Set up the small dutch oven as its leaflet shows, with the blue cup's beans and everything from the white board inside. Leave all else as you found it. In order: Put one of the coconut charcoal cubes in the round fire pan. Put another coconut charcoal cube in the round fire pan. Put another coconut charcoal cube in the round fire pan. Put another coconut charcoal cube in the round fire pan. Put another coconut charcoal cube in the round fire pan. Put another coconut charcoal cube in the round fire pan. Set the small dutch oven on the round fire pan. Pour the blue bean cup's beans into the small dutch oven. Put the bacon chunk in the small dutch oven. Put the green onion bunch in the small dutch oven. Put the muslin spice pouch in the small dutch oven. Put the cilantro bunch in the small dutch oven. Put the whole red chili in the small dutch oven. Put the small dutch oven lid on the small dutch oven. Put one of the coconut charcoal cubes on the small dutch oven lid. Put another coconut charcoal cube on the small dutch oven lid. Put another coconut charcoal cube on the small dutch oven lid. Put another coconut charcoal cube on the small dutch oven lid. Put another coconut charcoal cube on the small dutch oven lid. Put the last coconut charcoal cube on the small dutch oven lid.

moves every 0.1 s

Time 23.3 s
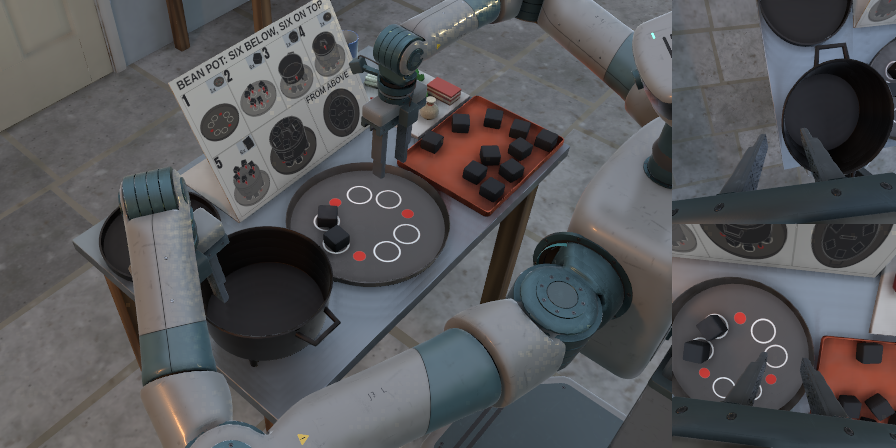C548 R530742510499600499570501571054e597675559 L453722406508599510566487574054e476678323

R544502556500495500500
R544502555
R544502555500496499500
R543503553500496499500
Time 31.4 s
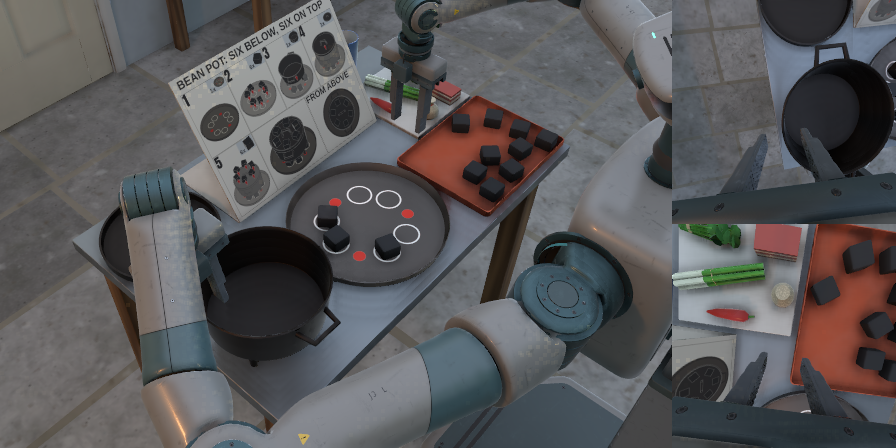C548 R540744544500600499574500433054e622673569 L453722406508599510566487574054e476678323

hold
hold
R513499502501493500500
R527498506501486501500
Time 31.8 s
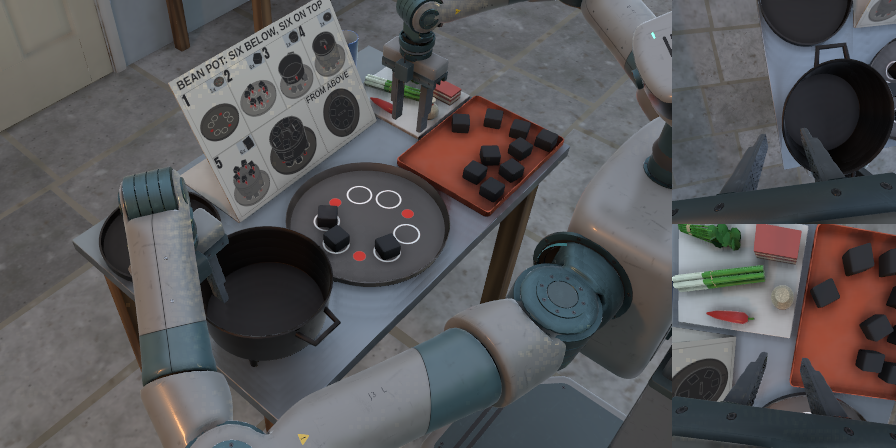C548 R541744544500600500575500433054e623673569 L453722406508599510566487574054e476678323

R545497512501475501500
R557497519500468501500
R563498525500463500500
R563500528500463500500e565504504
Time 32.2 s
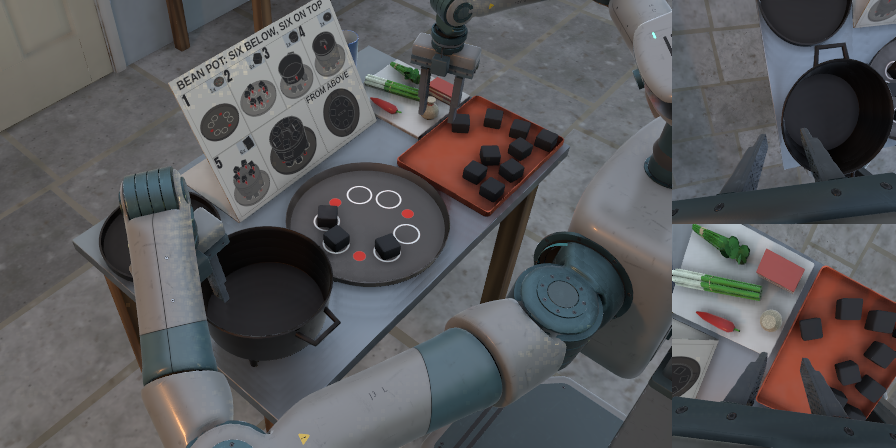C548 R559744551499600500593501464054e639674572 L453721406508599510566487574054e476678323

R553501527500468499500
R541501522500475499500
R526501515500484499500
hold
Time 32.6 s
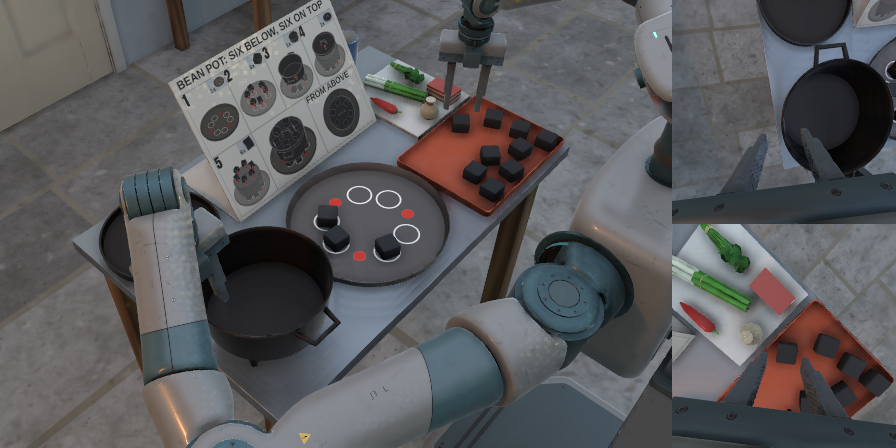C548 R570744557499600500599501488054e655675572 L453721406508599510566487574054e476678323

hold
R502499500
hold
hold
R501506499
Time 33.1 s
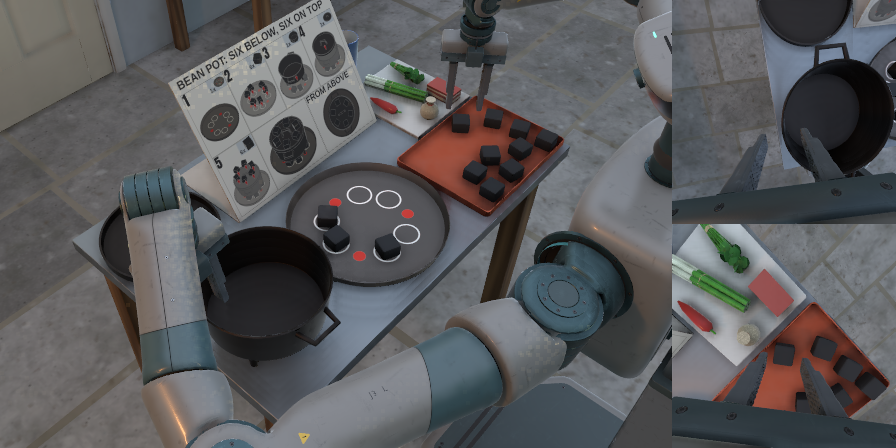C548 R571744558499600500600501491054e656675572 L453722406508599510566487574054e476678323

R501514499
R501522499
R502525500
R501522500
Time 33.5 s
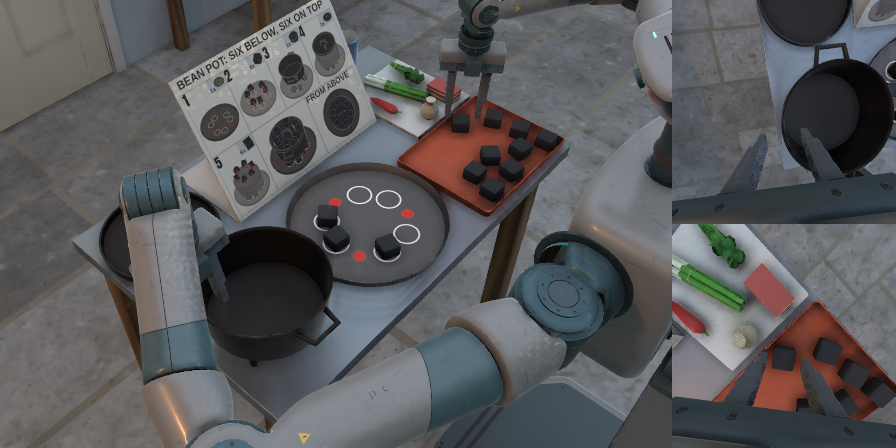C548 R572751558500600500600500491054e656678573 L453722406508599510566487574054e476678323

R501518500500500500500
R501511500
hold
hold
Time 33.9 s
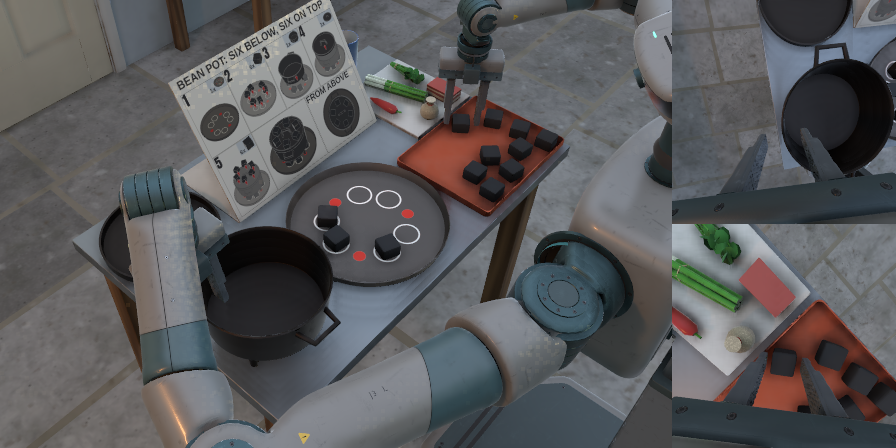C548 R572755558500600500600500491054e655680573 L453722406508599510566487574054e476678323

hold
hold
R501500499500500500460
R501499500500500500460
R501499500500500500460
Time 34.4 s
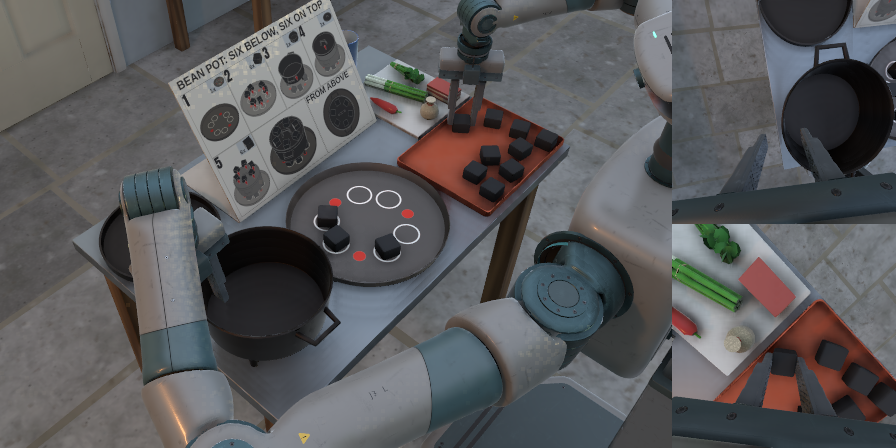C548 R572755558500600500600500491037e655680573 L453722406508599510566487574054e476678323

R501499500500500500490
R501497500500500500490
R501487499500500500490
R499475497
R494464484500502500500
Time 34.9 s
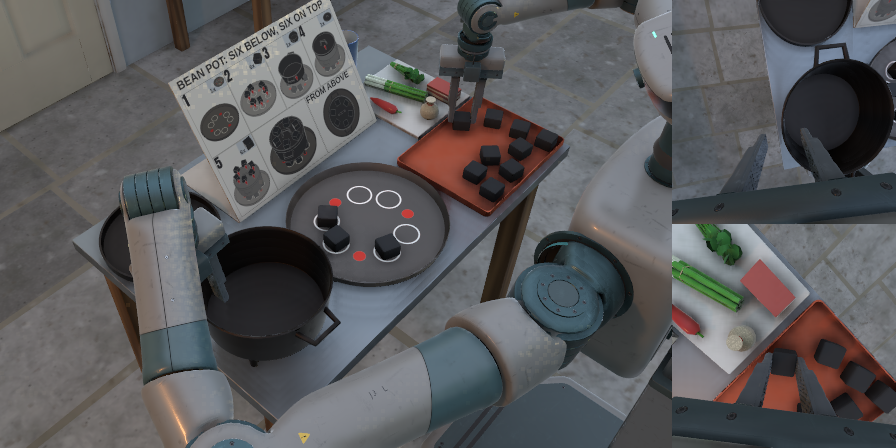C548 R572752558500600500600500491037e655679573 L453722406508599510566487574054e476678323

R487459469500503500500e477477499
R479465452500504500500
R474475441500505500500
R471486434500506500500
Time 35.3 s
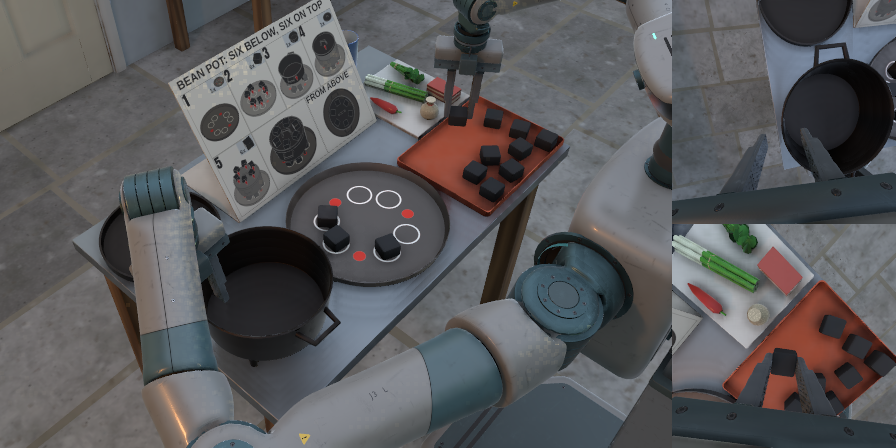C548 R566741546500600501599500487037e647673572 L453722406508599510566487574054e476678323

R471493431499507500500
R470497430499507500500e436492491
R470498430499507500500e433492487
R470499429499506500500e431491483
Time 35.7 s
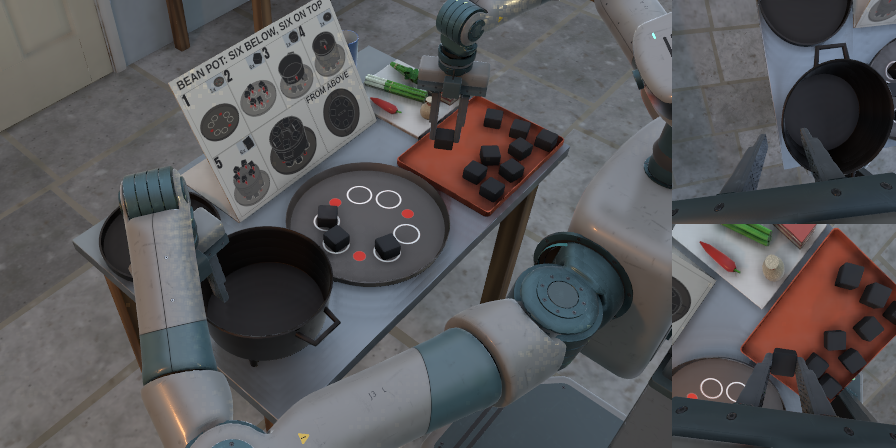C548 R556739524500600501598500480037e627670570 L453722406508599509566487574054e476678323

R470500429499506500500e432492480
R470500430499506500500
R470502430499506501500
R470506430500506501500
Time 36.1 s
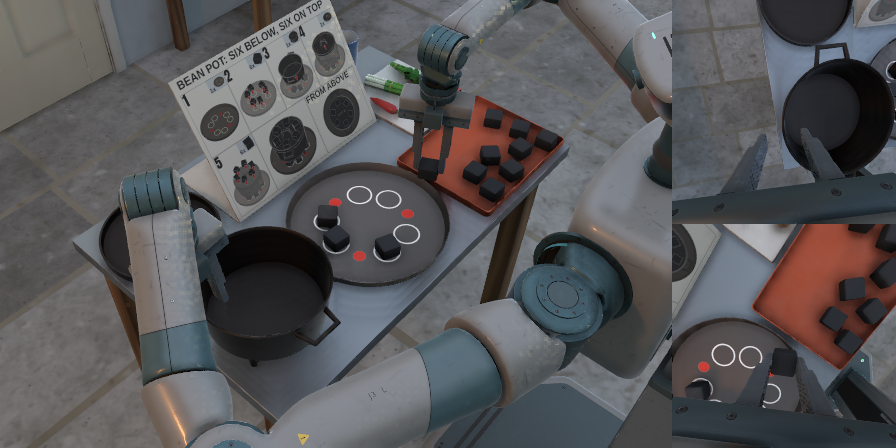C548 R546740502501600500596499473037e605667562 L453722406508599509566487574054e476678323

R472512432500506501500
R476524441500506501500
R481534453e454519472
R488538470499503501500
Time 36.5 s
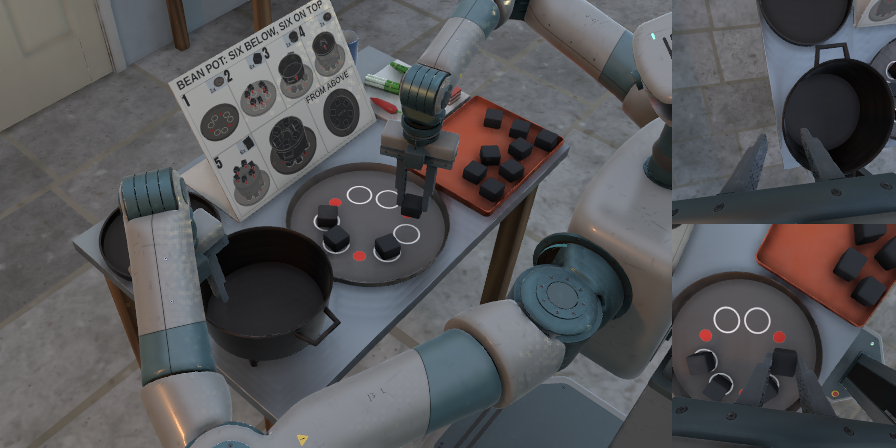C548 R539744484501600501595500467037e586670551 L453722406508599510566487574054e476678323

R494533485
R499522494
R501511498
hold
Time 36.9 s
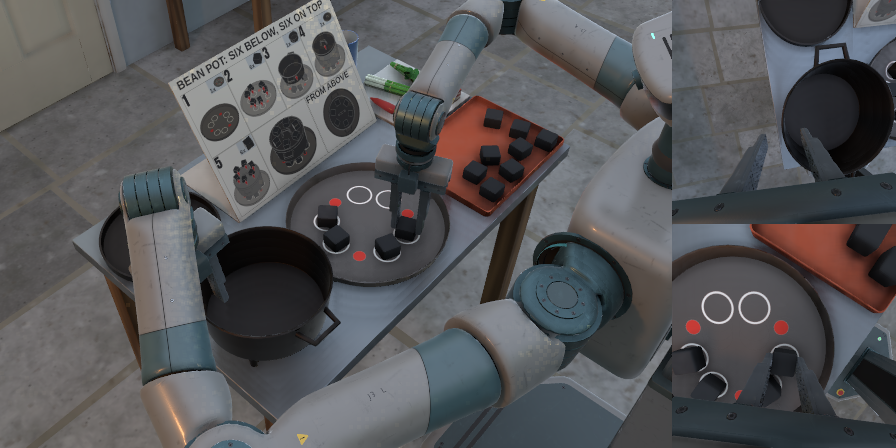C548 R536755479500600500594500466037e582675549 L453722406508599510566487574054e476678323

R501501500
hold
hold
R501500500500500500517
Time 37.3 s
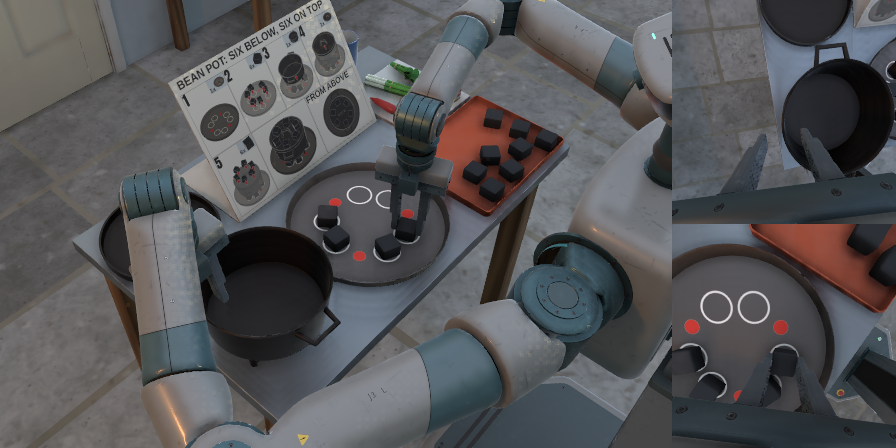C548 R536755478500600500594500466039e582675549 L453722406508599510566487574054e476678323

hold
hold
hold
R501497500
R501487500
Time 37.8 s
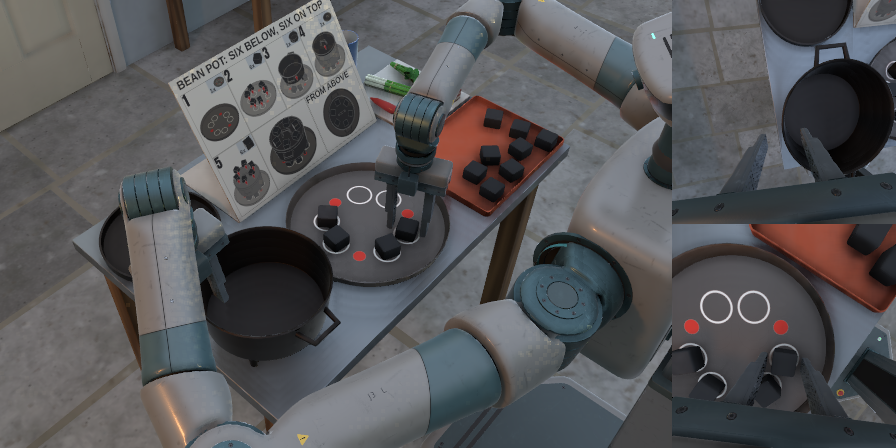C548 R536755478500600500594500466054e582675549 L453722406508599510566487574054e476678323

R503476503
R512466512500497500500
R524463524500495500500
R536469538500492500500
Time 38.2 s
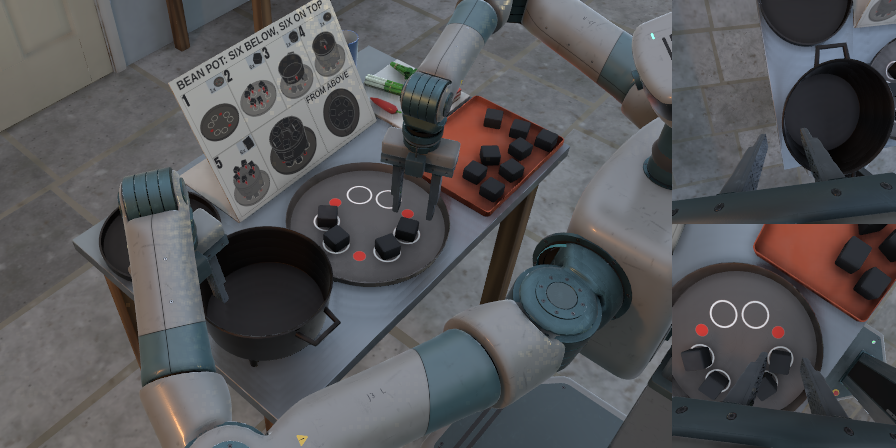C548 R540745483500600500595500469054e586670552 L453722406508599510566487574054e476678323

R545480547500491500500e560491535
R550490552500489500500e568499536
R551498554500489499500e572504534
R552502554500489499500e575508530
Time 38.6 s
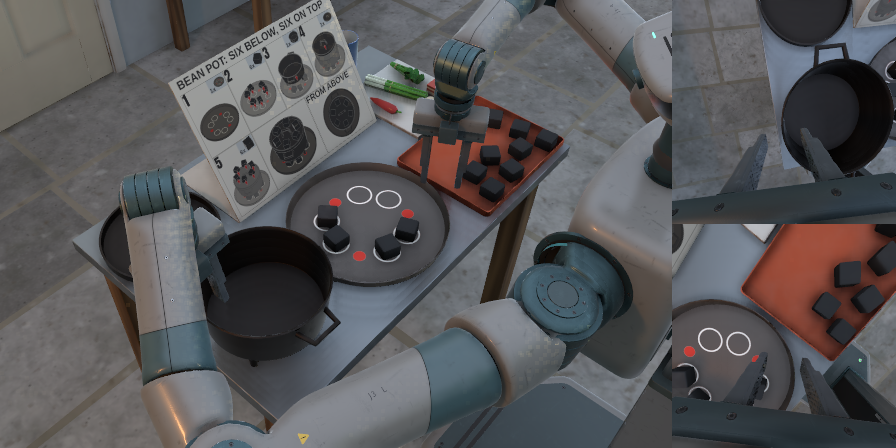C548 R555742499499600500598501480054e606668563 L453722406508599510566487574054e476678323

R552503555500489499500e579509526
R553504555500489499500e583509522
R552504555500489499500e584511517
R551504553500489499500e582511511
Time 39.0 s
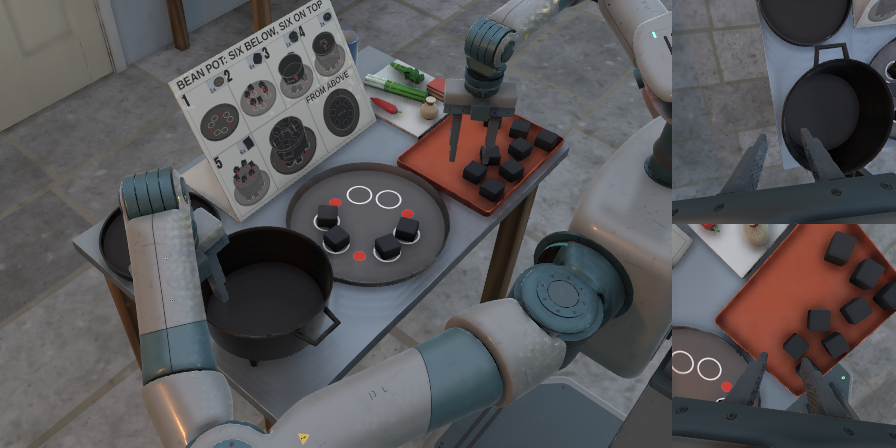C548 R570743517500600499600500492054e632671571 L453722406508599510566487574054e476678323

R548504550500489500500e579509505
R541503542501491500500e565508501
R532502532501493500500
R520501520
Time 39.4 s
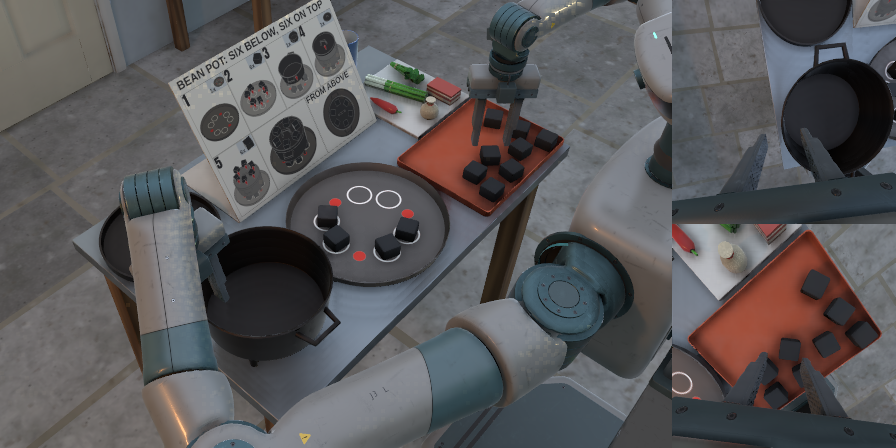C548 R583744529500600500600500502054e655674572 L453721406508599510566487574054e476678323

hold
hold
hold
hold
R502507499
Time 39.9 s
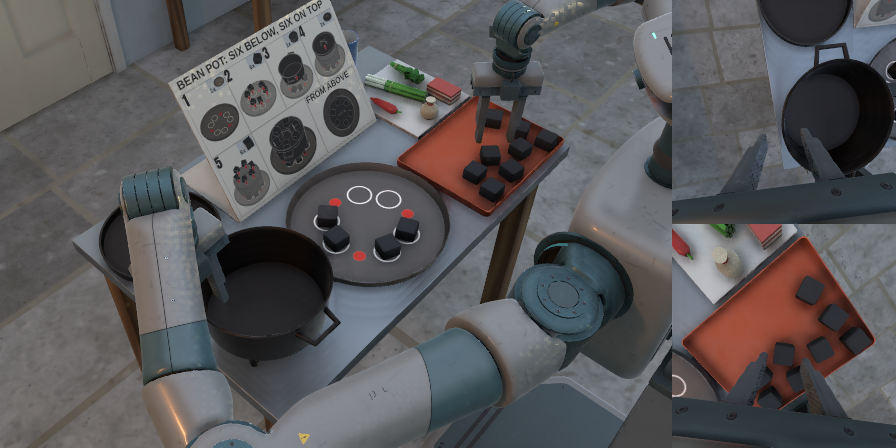C548 R584745531500600500600500503054e659675572 L453722406508599510566487574054e476678323

R502516499
R502525499
R501529500
R501527500
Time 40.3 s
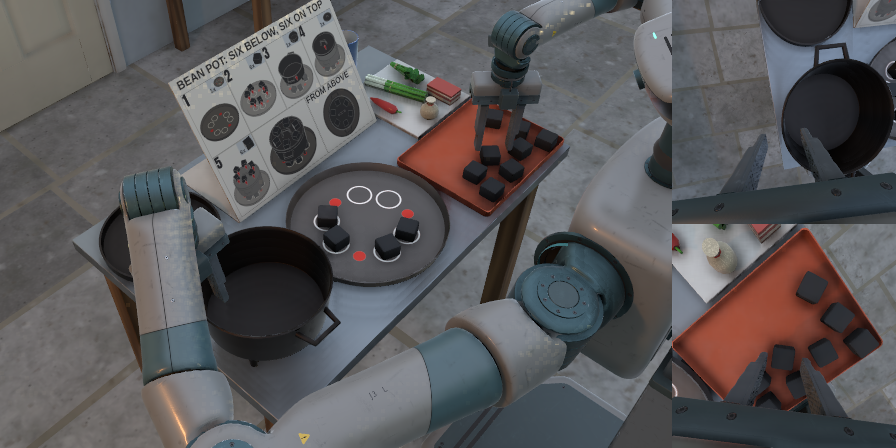C548 R584751531500600500600500502054e658678572 L453722406508599510566487574054e476678323

R501521500
R501513499
hold
hold
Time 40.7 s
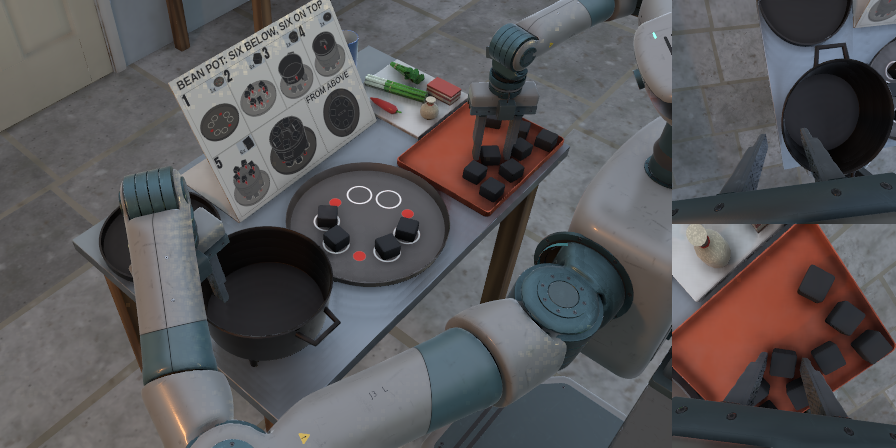C548 R584756531500600500600500502054e658681572 L453722406508599510566487574054e476678323

hold
R501500500
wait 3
R501499500500500500460
R501499500500500500460
